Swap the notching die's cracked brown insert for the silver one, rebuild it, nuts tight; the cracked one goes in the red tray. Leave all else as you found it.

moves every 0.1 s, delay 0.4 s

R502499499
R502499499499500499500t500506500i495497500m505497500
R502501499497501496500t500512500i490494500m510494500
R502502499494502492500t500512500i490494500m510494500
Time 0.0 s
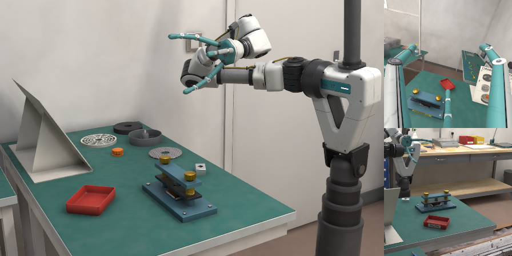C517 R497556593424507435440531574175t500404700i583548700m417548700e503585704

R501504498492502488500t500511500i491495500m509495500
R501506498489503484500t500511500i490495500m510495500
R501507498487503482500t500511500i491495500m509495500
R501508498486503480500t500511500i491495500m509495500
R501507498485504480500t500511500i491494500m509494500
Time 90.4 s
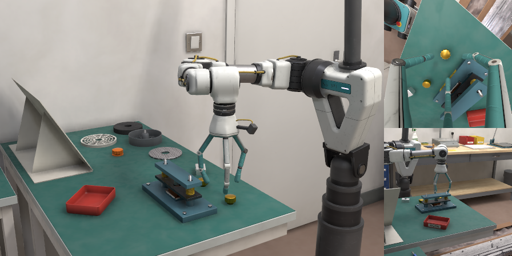C517 R519634558500600500417500444084t500452700i541524699m458524699e504573645

R448483505500503501500
R462497503
R478507502
R491510500
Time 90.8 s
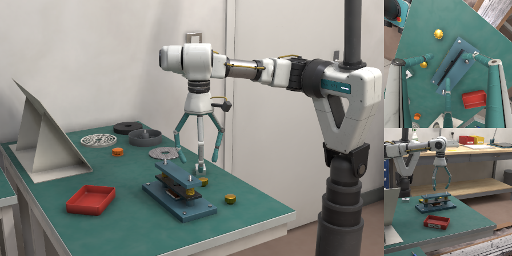C517 R502620560501600500416501446084t500452700i541524699m458524699e504566647

R498508500
hold
R502501500
hold
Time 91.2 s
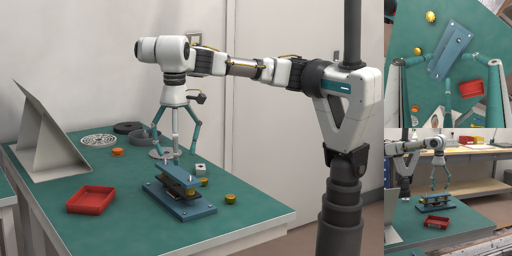C517 R487617561501600500414501448084t500452700i541524699m458524699e504564646

hold
hold
R502505500
R501513500
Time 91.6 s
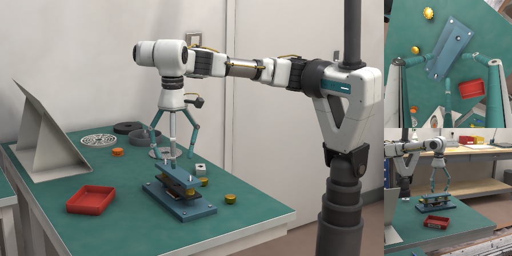C517 R487619561500600500414500448084t500452700i541524699m458524699e504565647

R501522500
R501527500
R501525499
R502519500
R502512499
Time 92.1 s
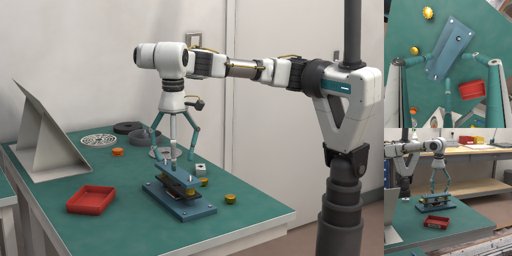C517 R487621561500600500414500448084t500452700i541524699m458524699e504566647

hold
hold
hold
hold
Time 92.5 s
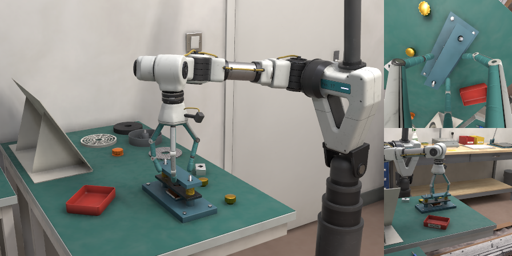C517 R486629561500600500414500448084t500452700i541524699m458524699e503570648

Rt500513500i489494500m511494500
Rt500520500
Rt500519500
Rt500518499i495496500m505496500
Rt500520498i494494500m507493500
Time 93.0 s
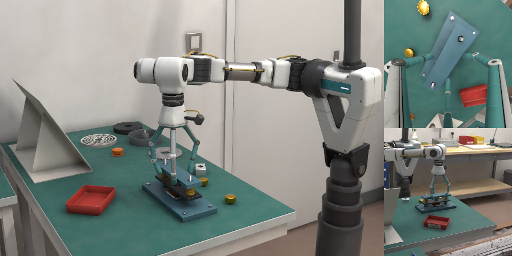C517 R487630561500600500414500448084t500452700i541524699m458524699e503571648

R500499500i493490500m509490499
Ri491486499m510486498
Ri490483497m512483496
Ri489480496m512481495
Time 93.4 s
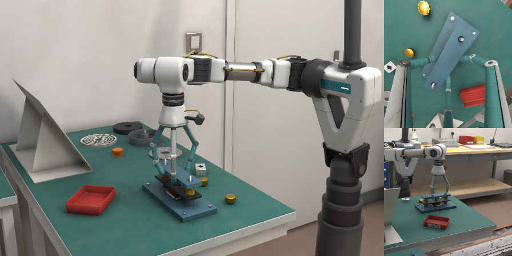C517 R487630561500600500414500448063t500465701i533521700m467521700e503571648

hold
hold
hold
R502494500
R502488500
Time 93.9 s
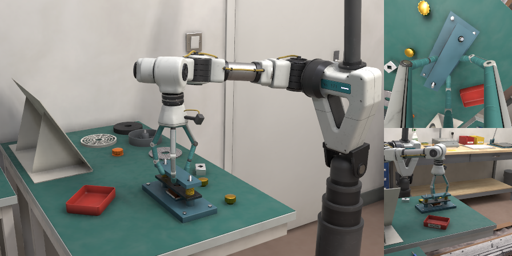C517 R486630561500600500414500448061t500464702i532519700m469520700e503571648

R502477500
R503466500
R503455500
R503450501
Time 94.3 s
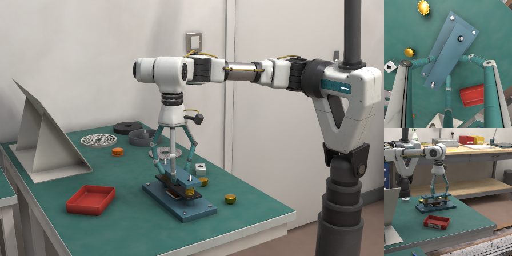C517 R486630561500600500414500448060t500463702i532518700m469518700e503571648

R500452504501502500500
R495458509501506500500
R488471519500515500500
R481484529500525499500
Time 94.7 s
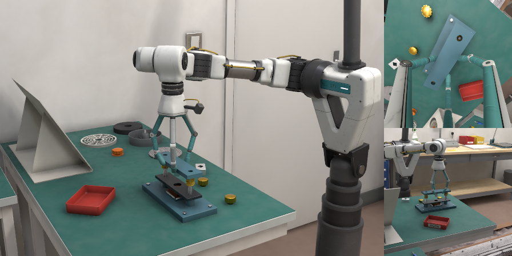C517 R486621561500600500414500448059t500462703i531517700m471517699e504567647

R474495539500534499500
R471501544500539499500
R470505546500541499500
R470507546500541499500
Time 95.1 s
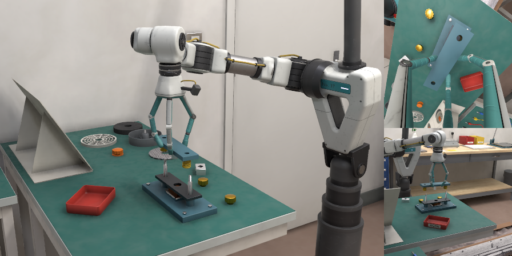C517 R484610564500600500410500456059t500462703i531517700m471517699e505561647

R471513544500538499500
R473520542500536499500
R475529538501532499500
R477536535501530499500e497519531
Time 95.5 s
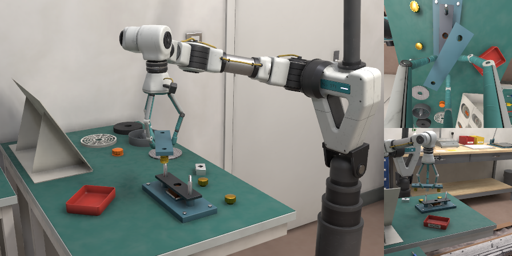C517 R474611578501600499400501497059t500462703i531517700m471517699e502562658

R479540532501528499500e498519528
R481542530500526500500
R486539524500520500500
R491534516500514500500
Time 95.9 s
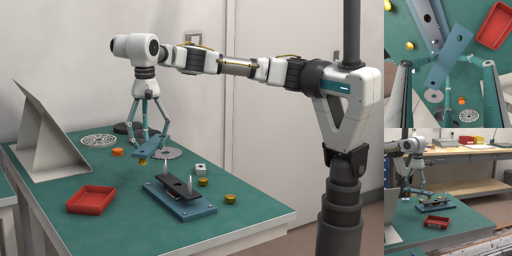C517 R465619591502600499406502535059t500462703i531517700m471517699e500566670

R497527508
R500520503
R502514501
R502511500
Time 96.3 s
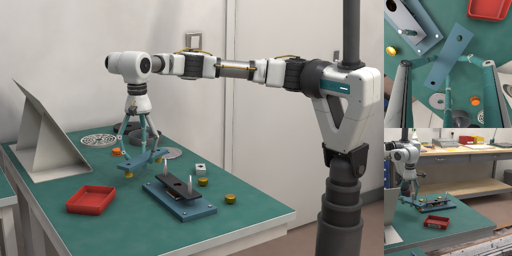C517 R458634600502600499419502559058t500462703i531517700m471517699e499572679

R502506500
hold
hold
hold
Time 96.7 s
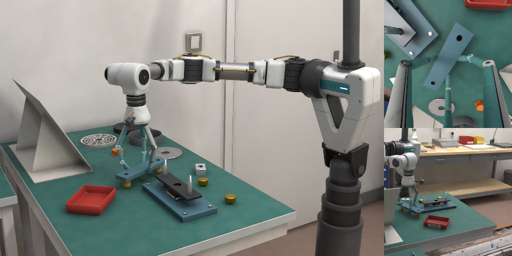C517 R458642601502600499422502562058t500462703i531517700m471517699e499576681

R501502500t500511498i500501499m499500500
Rt500501500i500501500m500501500
Rt500499500i501500500m499500500
R500500501t500498500i502499500m499499500
R501492501t500498500i502500500m498500500
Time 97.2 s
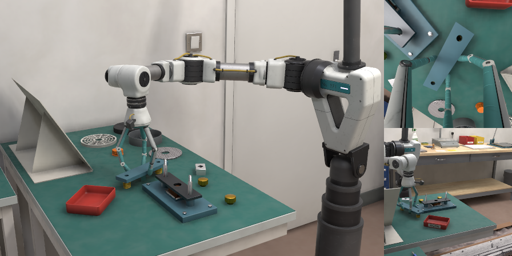C517 R458643601502600499422502562058t500462703i530516700m471517699e499577681

R502481500t500498500i503501500m497501500
R505466496500498500500t500493498i506503500m492504500
R508455491500494501500t500491497i510506500m488506500
R517451478500483501500t500493498
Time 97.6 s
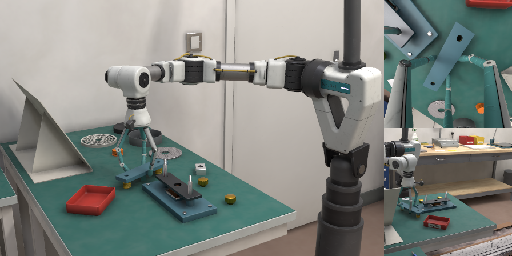C517 R458643601502600499422502562062t500459703i531518700m470519699e499577681

R526453466500470501500t500498499i504503500m495502501
R534459456500461501500t500501500
R537466450500456501500
R539479447500455501500m501500500
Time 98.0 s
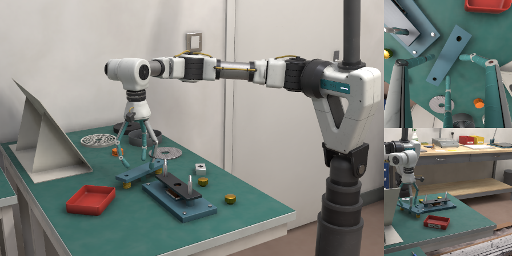C517 R458635601502600499421502561077t500452701i538521700m463522699e499574680

R540491446500453501500
R542500444501452501500
R541504444500452501500
R537510450500457501500
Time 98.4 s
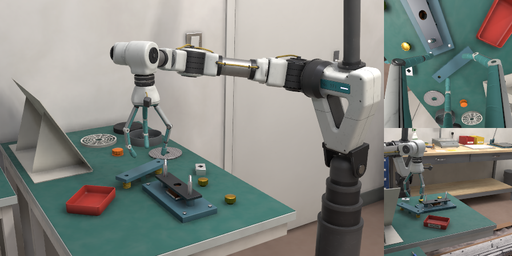C517 R467622588501600499404502528085t500451700i542524700m457524700e499568670

R530515461500466501500
R519518476500478500500
R510518488
R505513496
